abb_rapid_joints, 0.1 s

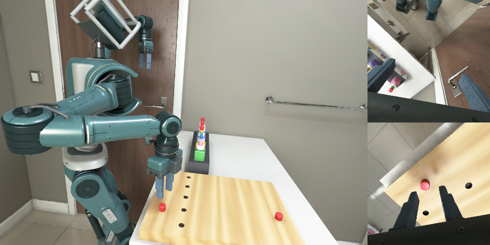R joints 99 138 -105 139 -101 89 -119, 136 -462 99, 0 0 -100, 86 51 1, 36. L joints -17 140 65 115 149 -95 65, 265 147 427, 0 0 -100, 0 100 0, 110. Torso joints 441. Base. Camera -86 -946 479, 47 83 -29, 88 -47 7
T_ROB_R: MoveAbsJ [99.0,138.3,-105.4,138.5,-101.3,88.6,-119.5], vmax, fine, tool0;
T_ROB_R: g_MoveTo 35.6;
T_ROB_L: MoveAbsJ [-16.8,140.4,65.2,114.9,148.8,-94.5,65.0], vmax, fine, tool0;
T_ROB_L: g_MoveTo 110.0;
Set_torso [441.1];
Set_base [0.0,0.0,0.0];

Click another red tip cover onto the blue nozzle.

T_ROB_R: MoveAbsJ [97.3,139.0,-110.6,137.2,-105.4,83.2,-120.8], vmax, fine, tool0;
T_ROB_L: MoveAbsJ [-16.8,140.3,65.1,115.1,148.7,-94.3,65.0], vmax, fine, tool0;
Set_torso [442.6];
Set_base [-0.1,0.1,0.0];
